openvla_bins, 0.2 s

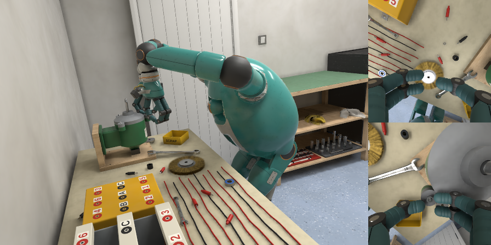R -165 -38 1205, 0 96 27, -96 -8 28, 13, tips 0 -16 129, 12 14 130, -12 15 131. L -94 0 938, 12 95 29, -67 -14 73, 17, tips 0 18 130, 12 -17 131, -12 -16 131. Base. Camera 1282, -12 -95 -29

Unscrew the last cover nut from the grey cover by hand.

128 128 128 128 154 135 8 128 130 128 128 126 128 128 126 128 128 128 128 128 128 128 34 128 128 128 128 128 128 128 128 128 128 128 128
